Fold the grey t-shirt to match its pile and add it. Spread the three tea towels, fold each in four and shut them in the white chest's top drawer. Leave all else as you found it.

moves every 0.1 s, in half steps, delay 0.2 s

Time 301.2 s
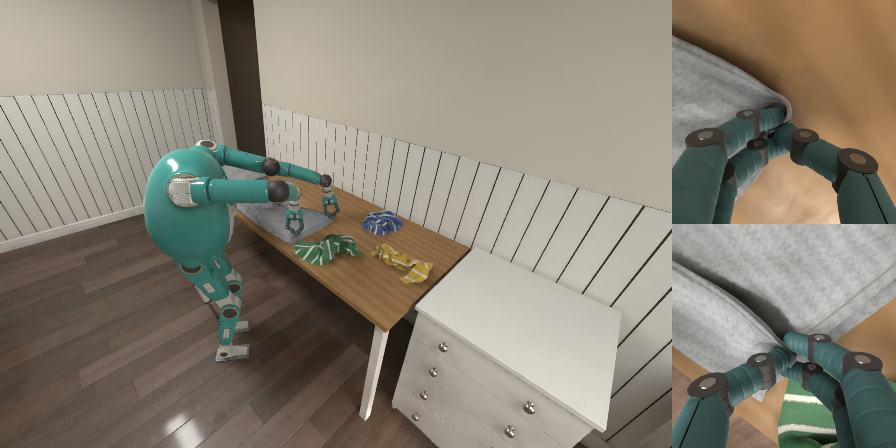C532 R455713562500600500599500513000t500498642i512508646m488502644e451621493 L505714612521598506598479501000t500501642i512492646m488499644e420640606

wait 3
Rt500515492i500483492m500488494
R503500500t500505498i500491496m500497498
R504500499t500493502i500501499m500506501
R504500499t500488503i500504500m500510502
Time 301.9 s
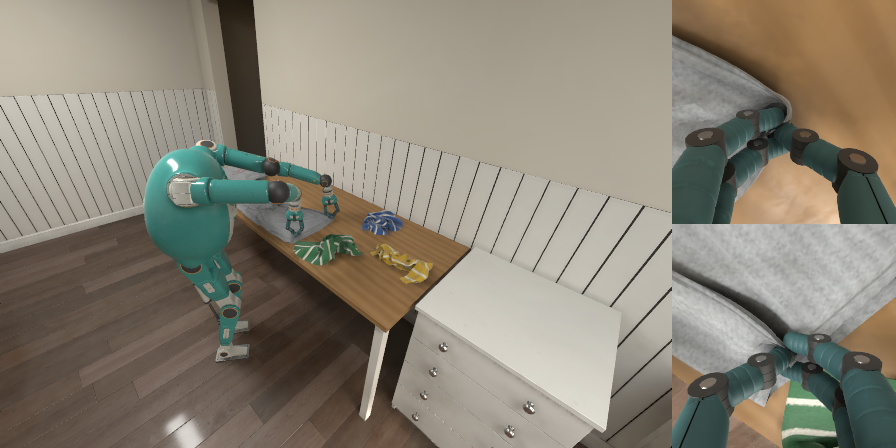C532 R455714562499600500599501510000t500498642i512508646m488502644e451622494 L505715612521598506598479501000t500501642i512492646m488499644e420640606

R506500500t500484504i500508501m500515503
R506500500t500486503m500512502
R506500500i500507501m500508501
R506500500t500496500
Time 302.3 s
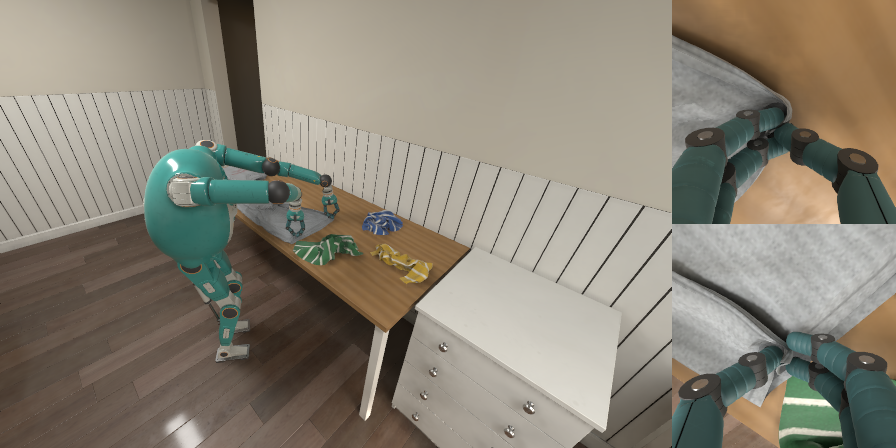C532 R457714562499600500599501510010t500486645i512513646m488513646e451622494 L505715612521598506598479501000t500501642i512492646m488499644e420640606

R506500500t500497500i500505500m500504500
R506500500t500497500i500504500
R506500500t500496500i500505500m500505500
R506500500
